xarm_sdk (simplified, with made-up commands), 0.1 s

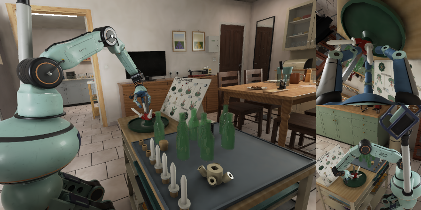R 469 61 107, -21 -61 -76, 98 -12 -17, 38, tips 0 -27 146, 24 13 146, -24 14 146. Base. Camera -53 -765 344, 59 77 -23, 78 -62 -6
arm.set_servo_cartesian([468.7, 61.5, 107.2, -167.2, 38.4, 90.8])
arm.set_gripper_position(229)
arm.move_thumb(0.0, -27.0, 146.1)
arm.move_index(23.7, 13.4, 146.3)
arm.move_middle(-23.6, 13.7, 146.2)
base.move(0.0, 0.0, 0.0)

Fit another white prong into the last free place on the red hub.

arm.set_servo_cartesian([473.4, 75.1, 125.2, -167.2, 38.4, 90.8])
arm.set_gripper_position(232)
arm.move_thumb(0.0, -27.2, 146.0)
arm.move_index(24.5, 13.8, 146.3)
arm.move_middle(-24.1, 13.7, 146.3)
base.move(0.0, -0.1, 0.0)
